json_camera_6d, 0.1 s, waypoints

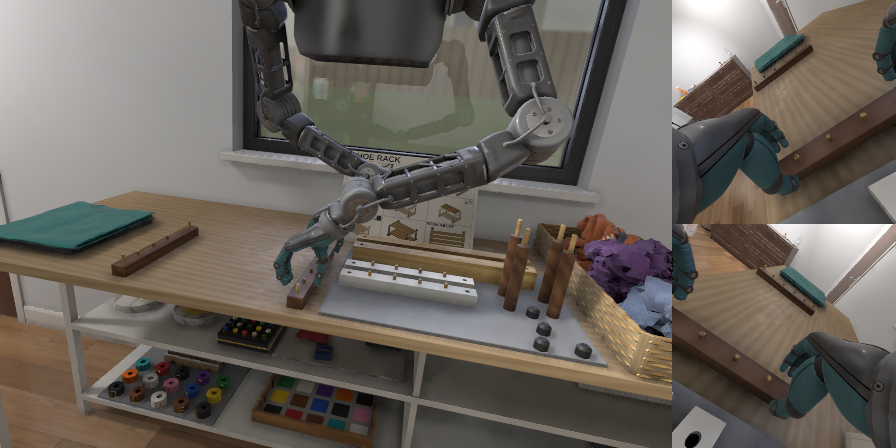R -28 59 1049, -9 95 31, -98 -14 16, 46, tips 15 16 125, 21 77 125, 4 77 125, -13 78 122. L -72 117 851, -9 94 32, 97 15 -17, 46, tips 15 -16 125, 21 -77 126, 4 -77 125, -13 -78 122. Base. Camera 426, 8 -95 -31
{"right": {"position": [-0.028, 0.059, 1.049], "rotation": [-0.194, 0.293, -0.936, -0.977, -0.142, 0.158], "gripper": 0.046, "thumb": [0.015, 0.016, 0.125], "index": [0.021, 0.077, 0.125], "middle": [0.004, 0.077, 0.125], "ring": [-0.013, 0.078, 0.122]}, "left": {"position": [-0.072, 0.117, 0.851], "rotation": [0.209, -0.298, 0.931, 0.974, 0.147, -0.171], "gripper": 0.046, "thumb": [0.015, -0.016, 0.125], "index": [0.021, -0.077, 0.126], "middle": [0.004, -0.077, 0.125], "ring": [-0.013, -0.078, 0.122]}, "base": [0.000, 0.000, 0.000]}

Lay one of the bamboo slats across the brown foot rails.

{"right": {"position": [0.002, 0.027, 1.055], "rotation": [0.097, 0.320, -0.942, -0.991, -0.052, -0.120], "gripper": 0.046, "thumb": [0.015, 0.015, 0.125], "index": [0.021, 0.077, 0.125], "middle": [0.004, 0.077, 0.125], "ring": [-0.013, 0.078, 0.122]}, "left": {"position": [0.013, 0.095, 0.855], "rotation": [-0.059, -0.325, 0.944, 0.995, 0.059, 0.083], "gripper": 0.046, "thumb": [0.015, -0.015, 0.125], "index": [0.021, -0.078, 0.126], "middle": [0.004, -0.077, 0.125], "ring": [-0.013, -0.079, 0.122]}, "base": [0.000, 0.000, 0.000]}
